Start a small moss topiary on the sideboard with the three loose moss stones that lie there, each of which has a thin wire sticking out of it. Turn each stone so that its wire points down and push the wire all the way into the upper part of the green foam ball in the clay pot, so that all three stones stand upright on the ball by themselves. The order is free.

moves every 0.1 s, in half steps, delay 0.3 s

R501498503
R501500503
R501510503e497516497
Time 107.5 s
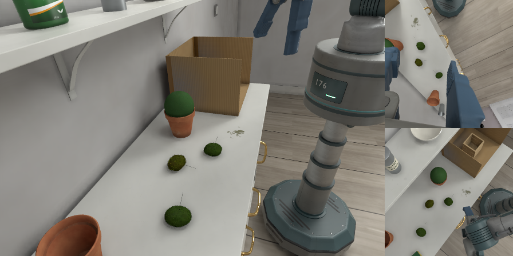C534 R552540377500600499544500410090e618442438

R503522503e496528499
R502532505e496540499
R501540503e496544499
R501550503e493548495
R501548503e493546495
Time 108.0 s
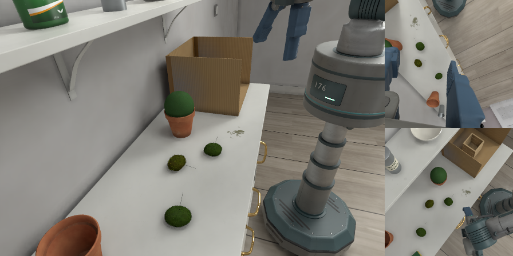C534 R552544377500600500544500410090e617445438

R501538504e496544499
R501538504e496544499
R503536503e497544497
R501538503e497544497
R501538503e497544497
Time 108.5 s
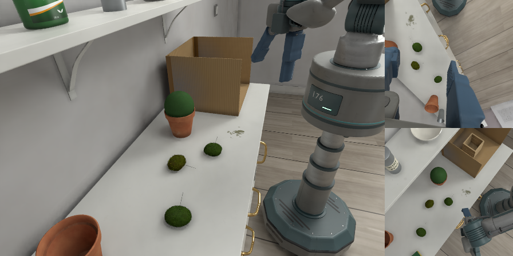C534 R552557377500600500544500410090e617456438

R501538503e496544499
R501536503e496544499
R501536503e496544499
R501538503e497544497
R501536503e496544499
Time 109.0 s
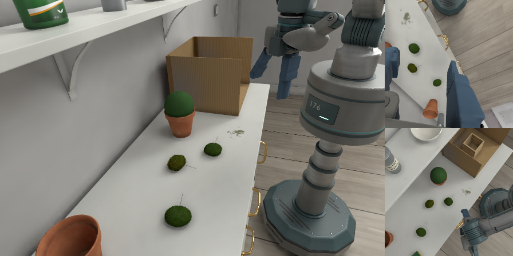C534 R552568377500600500544500410090e617467438

R501538503e496544499
R503540503e496544499
R503538503e496544499
R501530503e498542499
R501518503e498534499
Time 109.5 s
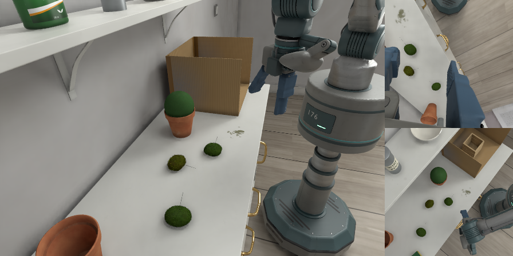C534 R552579377500600499544500410090e617478438

Re498518499
hold
hold
hold
hold
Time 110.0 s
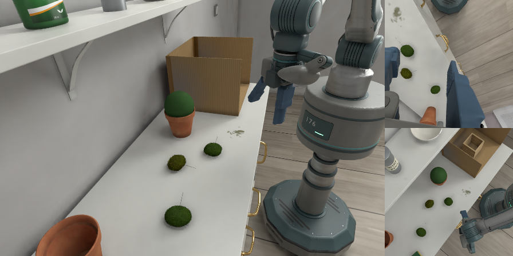C534 R552585377500600500544500410090e618487438

R485518520499490497500
R467538539499476497500
R453554558498468495500
R447560566498462495500
R443564571498460495500
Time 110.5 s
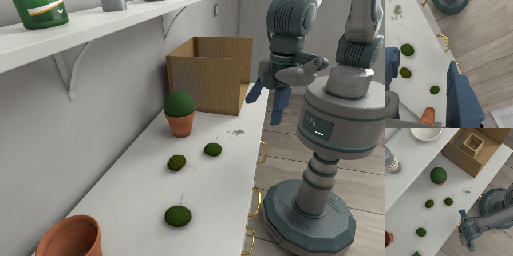C534 R550588379501600499549499413090e616487438

R442564569496458494500
R442566569496458494500
R444566570495458496500
R447564568495460496500
R450560565496462499500
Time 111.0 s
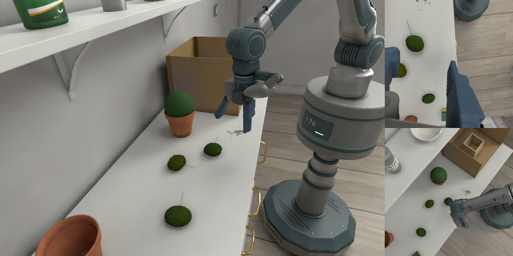C534 R535605396507600498577493437090e603494441

R461554550496468499500
R478544533496474499500
R491524514498486499500
R499506504499496502500
hold
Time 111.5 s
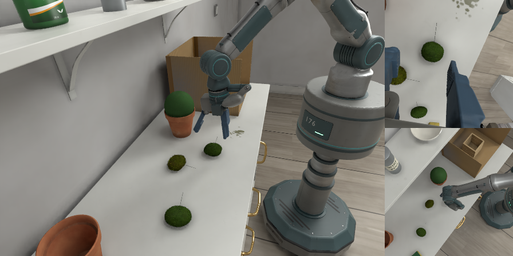C534 R521623413512599496594487469090e587507446

R504498499
R504498501500500500500
R502498501
hold
hold
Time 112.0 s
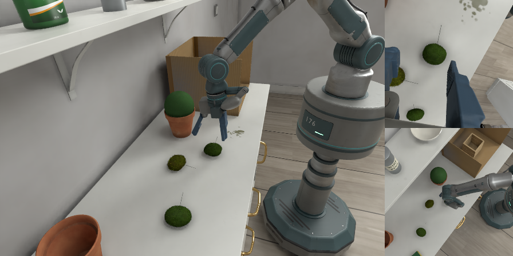C534 R521625413512599496595488471090e586507447

hold
hold
R504496501
hold
R504496501
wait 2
R502518501
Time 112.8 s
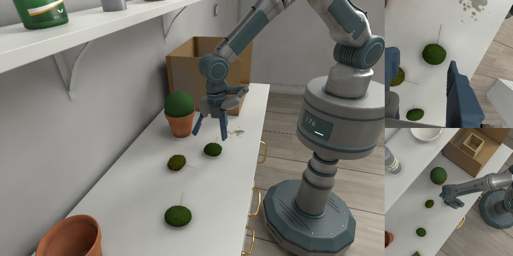C534 R521624413512599496595488471090e586507447

R502540501
R502554501
R502554501
R502548501
R502538501
R502522501
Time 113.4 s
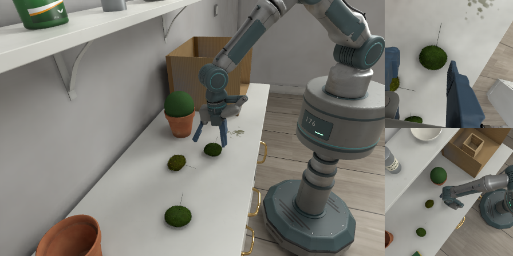C534 R521633413512599496595487471090e584511446

R502508501
hold
hold
R502498501500500500460
R502498501500500500460
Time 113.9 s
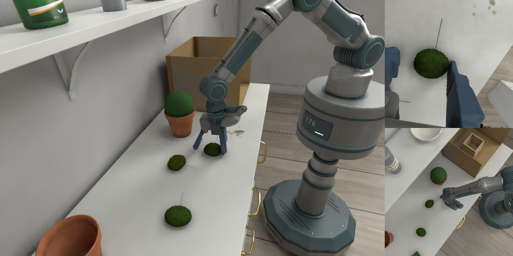C534 R521641413512599496595488471090e580515444

R502498501500500500460
R502498501500500500460
R502498501500500500490
R502498501500500500490
R504498501500500500490
hold
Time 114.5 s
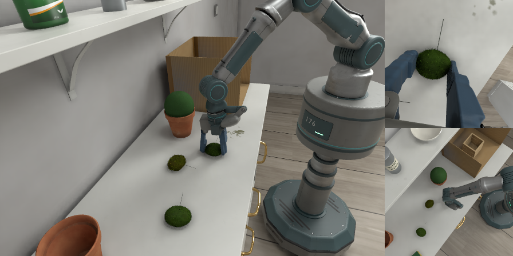C534 R521641413512599496595487471063e580516444

hold
hold
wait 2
R498468499498504506500
R495434496494508511500
R483406488488514523500
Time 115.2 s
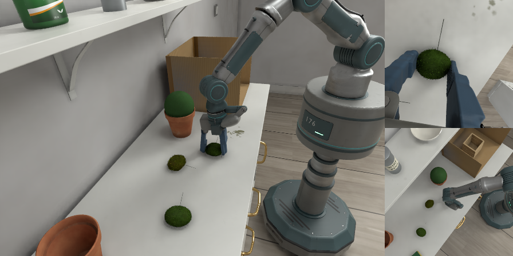C534 R521641413512599496595487471063e580515444

R469398479482522534500
R455394476480526540500
R446396484477528541500
R442402497477528541500
R440408513477530541500
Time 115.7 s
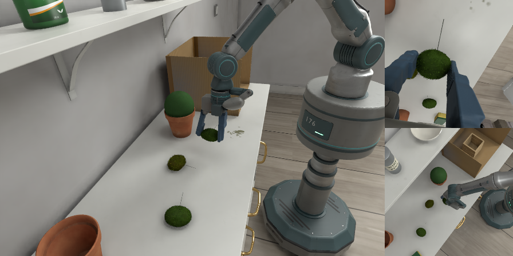C534 R516621410491599486591503459063e590502448

R440412526477532541500
R441414535477532541500
R443416542477532541500
R445422542478530539500
R455440537483524532500
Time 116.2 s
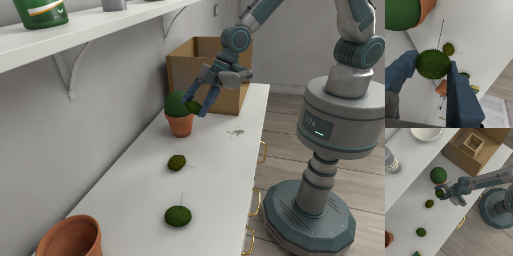C534 R498594413447581475568523430063e606487457

R466456531485516524500
R470464526486514521500
R473464524487512519500
R467460529486516523500
R446450545479524531500
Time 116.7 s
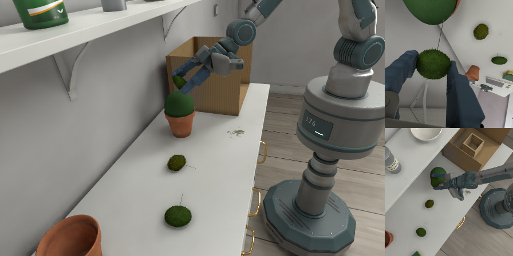C534 R487579422424560476546526415063e609484461

R430450562472530539500
R425470576467534541500
R435492577464536536500
R459510558469532529500
R484518533476524521500
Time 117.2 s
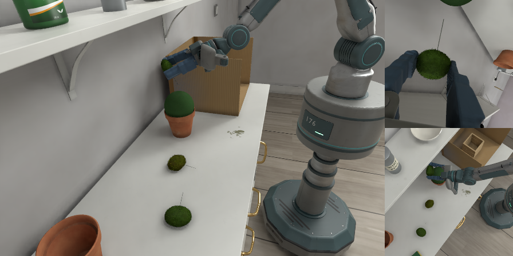C534 R472568434407533485521516404063e605486463

R501512511487512512500
R504502501496504505500
hold
hold
hold
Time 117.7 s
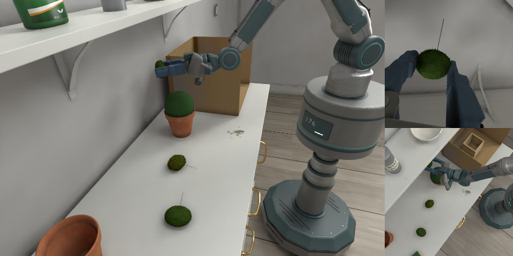C534 R464571445401513500500497400063e594495461

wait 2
R504508501
R505518504
R507522505
R508518503
R506512500
R504506499
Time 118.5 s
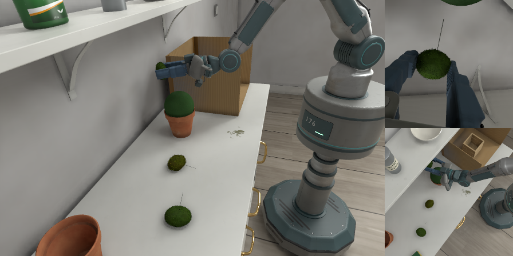C534 R464573445401513500500497400063e592496461

R503502499
R503502499
hold
R504500499
R504500499
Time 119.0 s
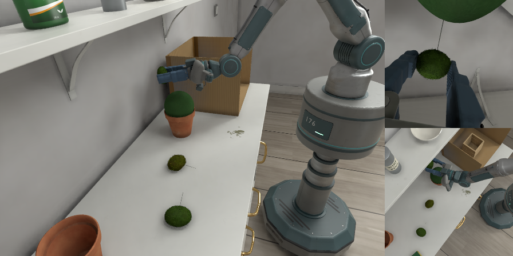C534 R465577445401513500500497400063e591498461

R504500499
R504500501
R504502501
R503502499
R503502499
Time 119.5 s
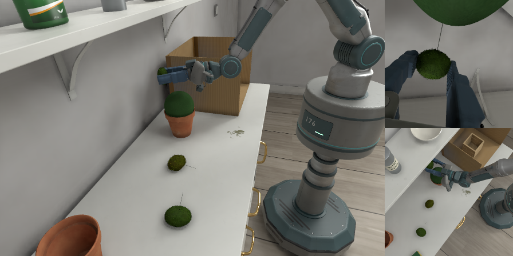C534 R465578445401513500500497400063e590498460

hold
R504500499
R504502499
R504502499500500500527
hold
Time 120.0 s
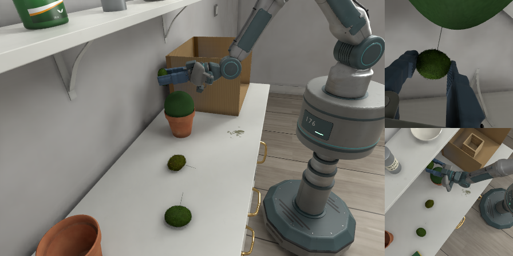C534 R465579445401513500500497400063e590498460

hold
hold
R502496501
hold
hold
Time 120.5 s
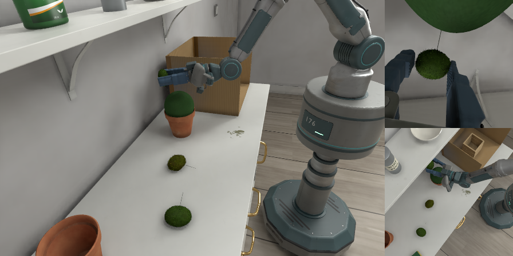C534 R465580445401513500500497400079e590499460

hold
hold
R499472497
R492446499
R488438515
R486448533
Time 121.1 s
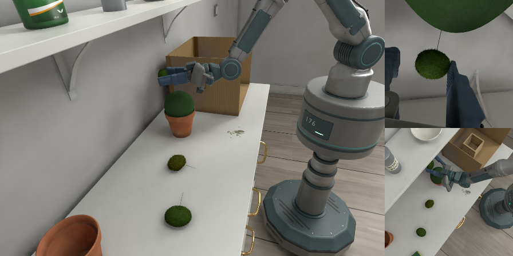C534 R465580445401513500500497400090e590499460

R486466546
R489486549
R498506531
R503516510
R507520498
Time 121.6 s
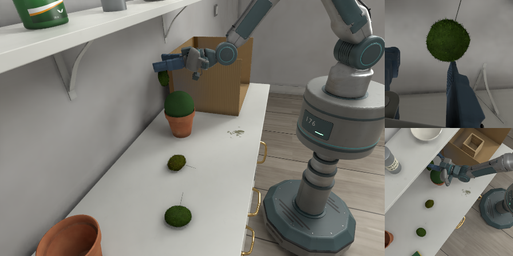C534 R462567451401513500500497400090e594494465

R508522496
R509522499
R507522498
R507522498
R507522498
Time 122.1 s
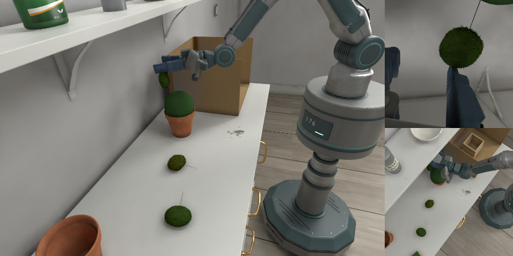C534 R461572455401513500500497400090e592496466

R507518498
R507516498
R507510498
R505506498
hold
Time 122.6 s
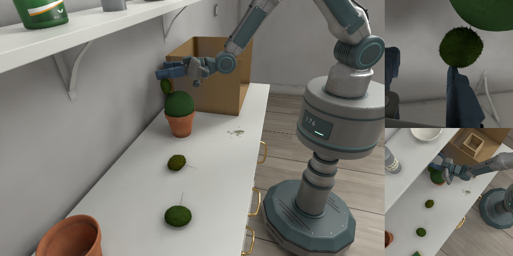C534 R462578455401513500500497400090e589498466

R503502499
hold
hold
R510480495499494496500
R512458485499490489500
R499450455500484481500
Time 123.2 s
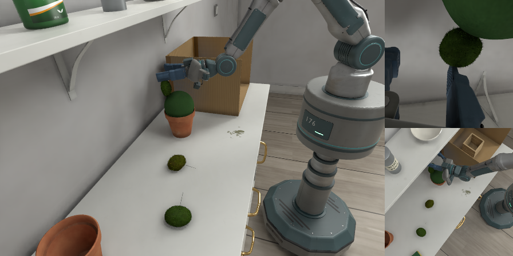C534 R462579455401513500500497400090e588499465

R478464423501478473500
R466484403500478468500
R465498401501482466500
R471514401500486464500
R480530400497490459500
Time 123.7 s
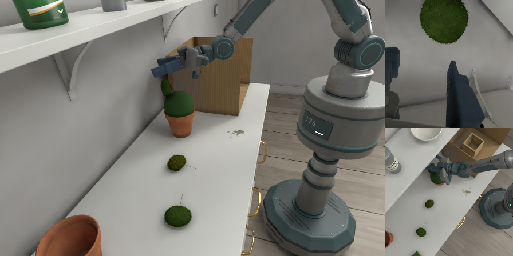C534 R460571443405529487513495401090e595493466

R492554400496498452500
R506576403494504443500
R524592411493512440500
R539600425493518440500
R552602435496522444500
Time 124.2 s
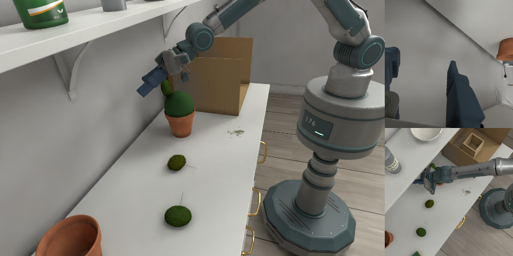C534 R453581416425563479517487402090e588501457

R560604443498526444500
R565602446501532448500
R567600453502534452500
R555588468500528462500
R537570485498522474500
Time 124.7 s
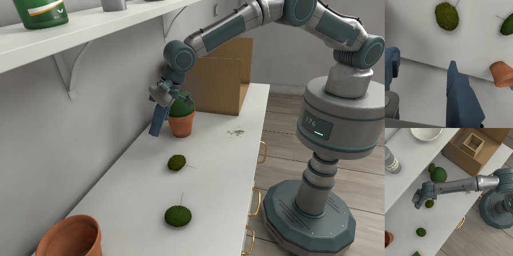C534 R465609397464593487486481403090e575524443

R520538498498514487500
hold
hold
hold
hold
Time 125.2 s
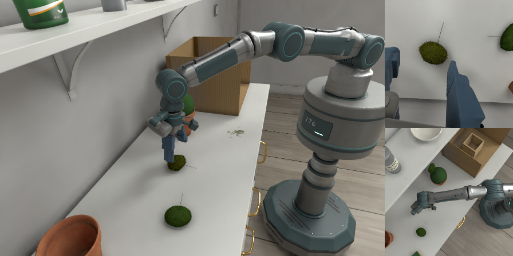C534 R475627391487599492462488408090e569548436

R504498501
hold
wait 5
R503526503
R503552503
R503562503
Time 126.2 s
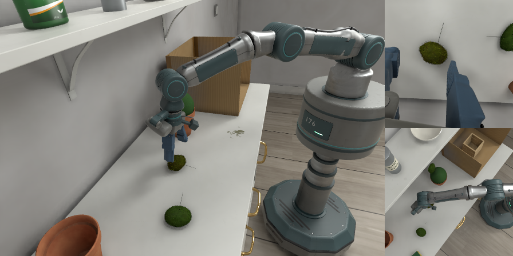C534 R475627391487599492462488408090e569548436

R504548501
R506528502
R504510501
R504502501
hold
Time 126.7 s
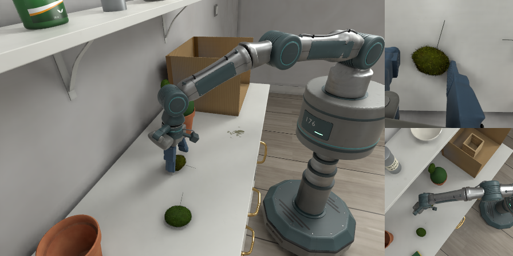C534 R475640391487599492462488408090e568554435

hold
R506496502500498500460
R506496502500498500460
R504496501500500500460
R504496501500502500460
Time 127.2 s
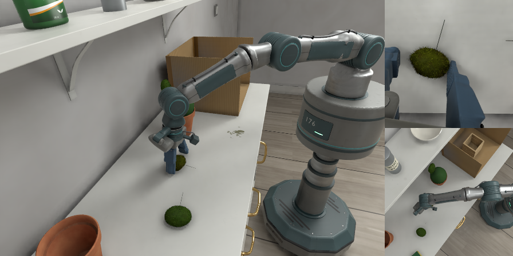C534 R475641391487599492462488408090e567555435

R503498503500500500490
R505496504500500500490
R506496502500500500490
hold
R504498501
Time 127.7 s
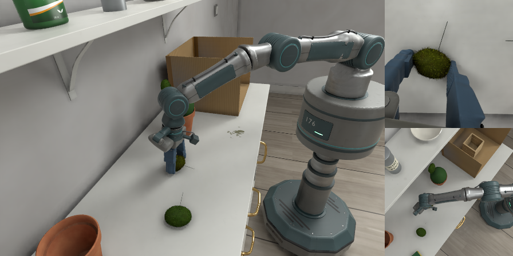C534 R474641391487599492463488408070e567556435

hold
hold
hold
hold
R501462503500494506500
R494424504497486514500
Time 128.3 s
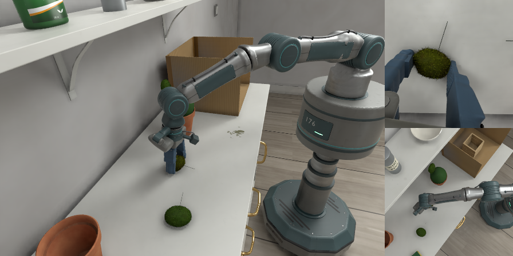C534 R475641391488599492463488408069e567556435

R483392513495476526500
R471388522493468538500
R465382528494466549500
R467382533494470553500
R476382538497476556500
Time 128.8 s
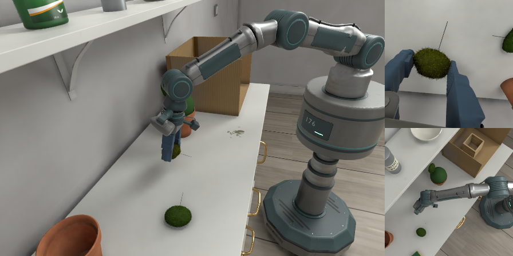C534 R471625393475596487478481404069e571540438

R484382539499478557500
R496386541503482558500
R503390547507488560500
R513398555507492560500
R521406569507498560500
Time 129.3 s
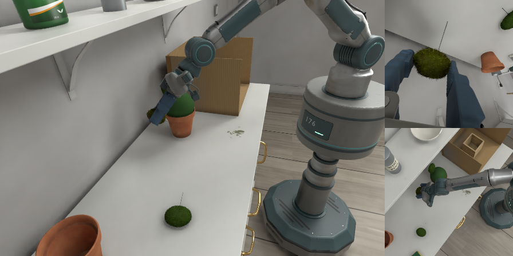C534 R464593402436572473514477404069e585508449

R527422594509508560500
R532440609509516558500
R535464618509524554500
R535484614508532549500
R526500585507530541500
